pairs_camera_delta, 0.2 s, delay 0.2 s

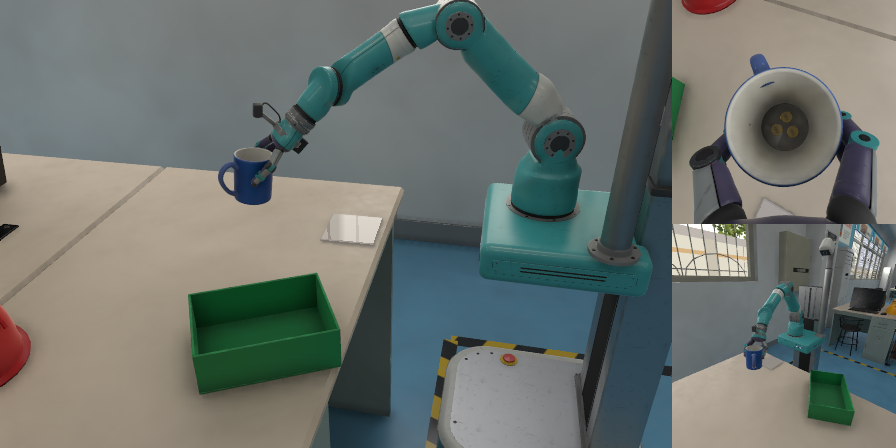R -165 -105 1235, -68 71 21, -23 -48 85, 69, tips 0 -42 122, 10 41 123, -10 42 123. Camera 1429, -3 -87 -49

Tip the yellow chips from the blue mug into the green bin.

position x=+14 y=+39 z=-97 rotation rx=-2.2 ry=-12.9 rz=-3.8 grip=-15 thumb thumb_x=+0 thumb_y=+33 thumb_z=-7 index index_x=+0 index_y=-27 index_z=-4 middle middle_x=+0 middle_y=-27 middle_z=-4
